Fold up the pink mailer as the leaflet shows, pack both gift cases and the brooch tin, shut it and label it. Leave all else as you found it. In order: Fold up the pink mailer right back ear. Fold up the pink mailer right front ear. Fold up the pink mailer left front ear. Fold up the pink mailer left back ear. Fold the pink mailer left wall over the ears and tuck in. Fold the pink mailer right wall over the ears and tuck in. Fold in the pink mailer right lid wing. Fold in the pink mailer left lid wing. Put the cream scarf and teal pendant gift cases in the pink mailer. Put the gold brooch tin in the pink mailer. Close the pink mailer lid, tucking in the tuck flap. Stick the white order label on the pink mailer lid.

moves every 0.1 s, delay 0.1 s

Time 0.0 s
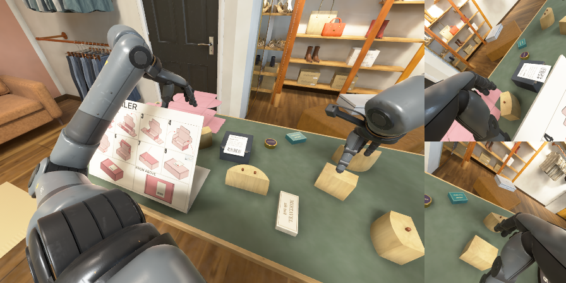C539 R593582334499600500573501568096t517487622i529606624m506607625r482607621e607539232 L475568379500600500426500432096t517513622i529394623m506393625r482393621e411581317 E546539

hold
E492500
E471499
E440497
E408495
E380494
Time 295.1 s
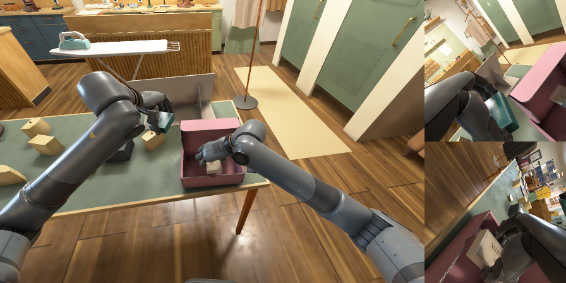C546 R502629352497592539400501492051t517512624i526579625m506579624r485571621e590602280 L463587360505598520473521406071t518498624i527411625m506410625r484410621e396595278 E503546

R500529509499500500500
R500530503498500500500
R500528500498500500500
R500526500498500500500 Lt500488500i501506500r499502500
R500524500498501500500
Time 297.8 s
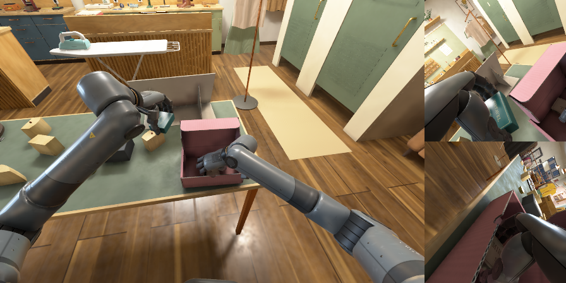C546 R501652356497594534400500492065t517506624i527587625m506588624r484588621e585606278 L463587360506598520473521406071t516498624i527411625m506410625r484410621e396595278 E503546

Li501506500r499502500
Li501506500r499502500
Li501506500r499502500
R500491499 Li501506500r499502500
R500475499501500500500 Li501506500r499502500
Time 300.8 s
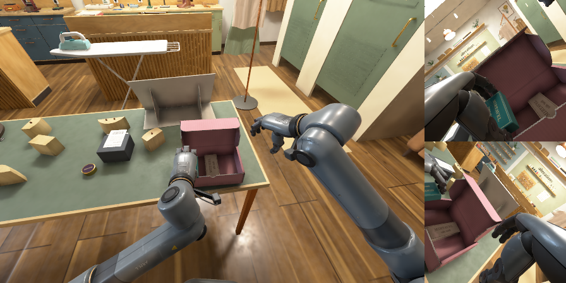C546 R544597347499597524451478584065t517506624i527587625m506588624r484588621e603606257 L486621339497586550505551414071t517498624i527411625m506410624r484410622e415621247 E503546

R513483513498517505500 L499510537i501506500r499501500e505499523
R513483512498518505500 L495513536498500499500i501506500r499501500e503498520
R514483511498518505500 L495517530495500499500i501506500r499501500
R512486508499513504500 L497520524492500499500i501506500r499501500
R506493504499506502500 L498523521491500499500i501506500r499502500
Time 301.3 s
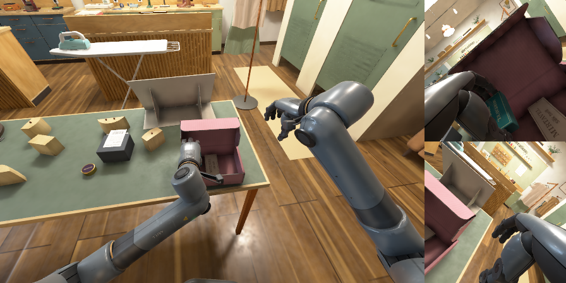C546 R553587353497598521485479597065t517506624i527587625m506588624r484588621e601604266 L487630357497589545507545411071t517498624i527411624m506410624r484410621e422622259 E503546

L498525516491500499500i501506500r499502500
L498528509490500499500i501506501r499502500
L499528503490500499500i501506501r499502500
L499526500490500499500i501506500r499502500e502499505
L500523499489500499500i501506500r499502500
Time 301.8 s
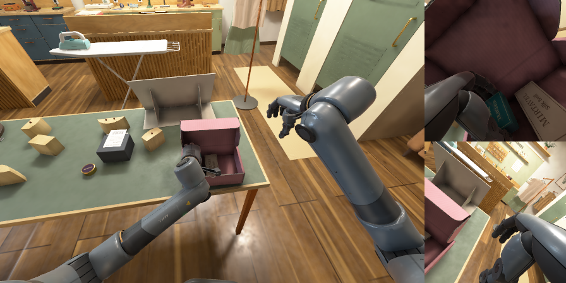C546 R553586354497598520486479597065t517506624i527587625m506588624r484588621e600603266 L486646361498596528507528404071t517498624i527411625m506410624r484410621e425622263 E503546

L500521499487500499500i501506500r499502500
L500514499489500499500i501506500r499502500
L500506499495500499500i501506500r499502500
Lt500494500i501503500m500502500r500501500
Lt500501500i500501500m500501500r500501500
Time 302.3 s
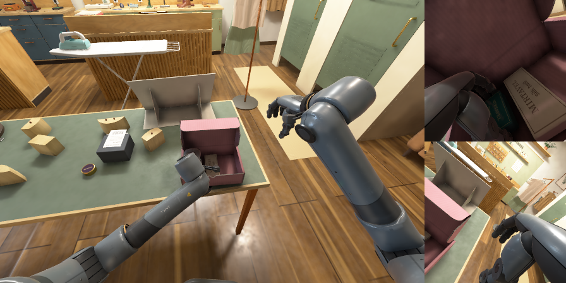C546 R553586354497598520486479597065t517506624i527587625m506588624r484588621e600603266 L486652361499599514508514401071t517498623i527410624m506410624r484410621e427622265 E503546

Lt500501500i500499500m500499500r500499500
Lt500502500i500499500m500498500r500498500
Lt500502500i500498500m500498500r500497500
Lt500503500i500497500m500497500r500497500
Lt500507500i501493500m500495500r500495500
Lt500508500i500495500
hold
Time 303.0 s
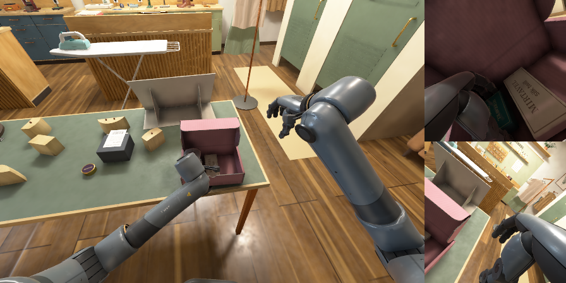C546 R553586354497598520486479597065t517506624i527587625m506588624r484588621e600603266 L486652361499599513508513401084t517504624i528403624m506404624r483404621e427622265 E503546

Lt500504499
hold
hold
L500489500508500501500
L500476500515500502500t500501500
L500467498515500502500t500497500
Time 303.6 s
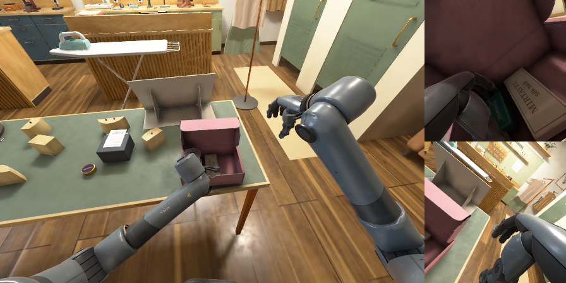C546 R553587354497598520486479597065t517506624i527587625m506588624r484588621e600603266 L486649361498598521508521403088t517507623i528403624m506403624r483403621e425622263 E503546

L500463496510500501500
L501465489506500500500t500497500e494499498
L502469480504500500500
L503476472
L503478467501500501500t500497500i500503500m500503500r500502500
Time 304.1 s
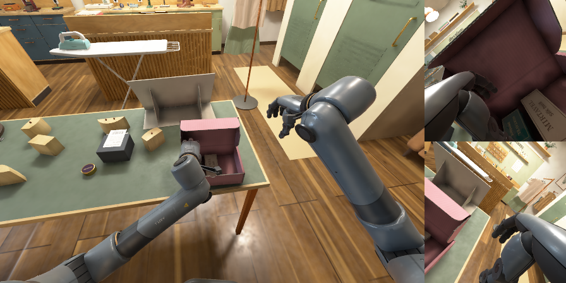C546 R553586354497598520486479597065t517506624i527587625m506588624r484588621e600603266 L486630355498594535508535407084t517504623i528403624m506403624r483403621e423622259 E503546

L504481463502500501500t500494501i500504501m500502500r500503500
L501483463502500500500t500497500i500503500m500502500r500501500e493501482
L484488472500499500500i500501500r500501500
L465493484497497500500
L452496496494496499500
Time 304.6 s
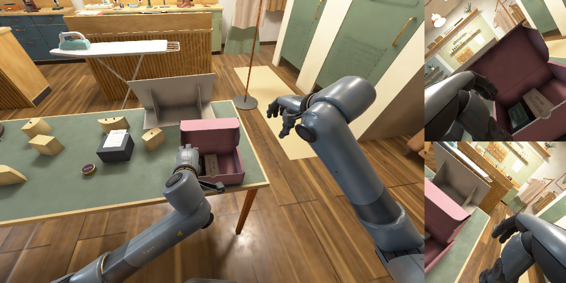C546 R553586354497598520486479597065t517506624i527587625m506588624r484588621e600603267 L482622338497593537509537407077t517500623i528407625m506406624r483405621e416622249 E503546

L449498505493495499500e478491487
L448498512493495499500e479490493
L450499517494496499500
L450499520495496499500
L451499521495496500500
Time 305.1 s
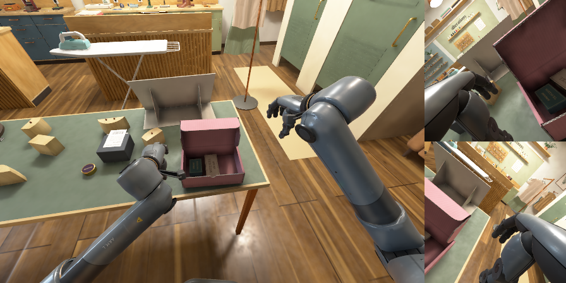C546 R553586354497598520486479597065t517506624i527587625m506588624r484588621e600603266 L455621343497597525517525405078t517500623i528406625m506406624r483406621e406617244 E503546

R500500500 L451499522495497500500
L451499520496497499500e486490506
L449500515497497499500e484489498
L448501509
L447502506
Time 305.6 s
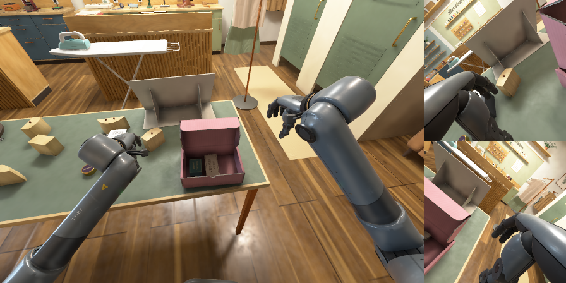C546 R553586354497598520486479597065t517506624i527587625m506588624r484588621e600603266 L427621353497599517522517404078t517500623i528406625m506406624r483406621e399612244 E503546

L447502505500499501500
L448502506499499501500
L448503506
L448503506
L447502505499499500500
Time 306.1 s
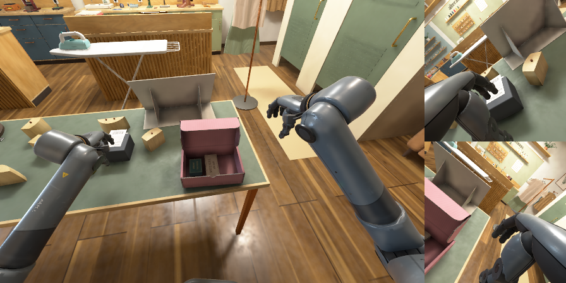C546 R553587354497598520486479597065t517506624i527587625m506588624r484588621e600603266 L398623357496599515523516404078t517500623i528406625m506406624r483406621e393606241 E503546

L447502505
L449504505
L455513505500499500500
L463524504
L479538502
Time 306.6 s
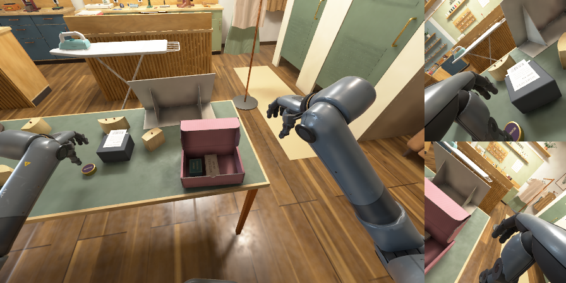C546 R553586354497598520486479597065t517506624i527587625m506588624r484588621e600603266 L371628361497599514524514404078t517500623i528406625m506406624r483406621e389602244 E503546

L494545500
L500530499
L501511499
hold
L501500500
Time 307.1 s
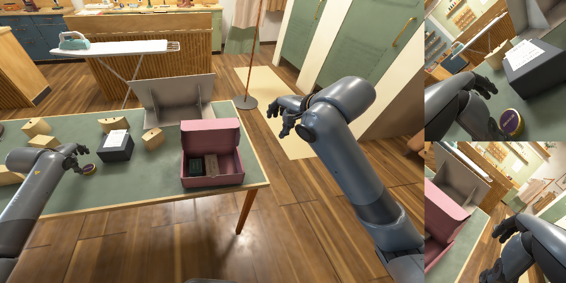C546 R553587354497598520486479597065t517506624i527587625m506588624r484588621e600603266 L368642361497599514524514404078t517500623i528406625m506406624r483406621e392605243 E503546

hold
hold
L490501517
L482503532
L483511531
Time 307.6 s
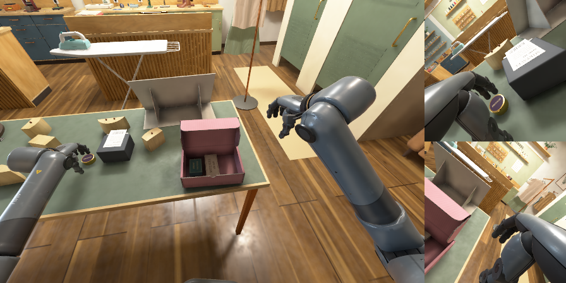C546 R553586354497598521486479597065t517506624i527587625m506588624r484588621e600603267 L365642366496599514524514404078t517500623i528406625m506406624r483406621e392604252 E503546

L488520520
L494523509500500500500
L499522502
L501514499
L500506499
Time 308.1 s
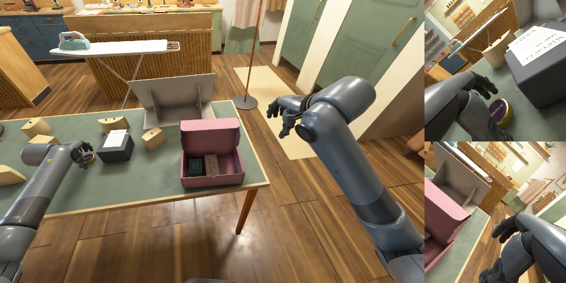C546 R553586354497598520486479597065t517506624i527587625m506588624r484588621e600603266 L361653373497599513524514404078t517500623i528406625m506406624r483406621e394605258 E503546

hold
hold
Lt499495500i500503500m500503500r500502500
L500500500t499493500i499505500m500505500r500505500
Lt500493500i499505500m500505500
Lt500494500i499505500m500505500r500505500
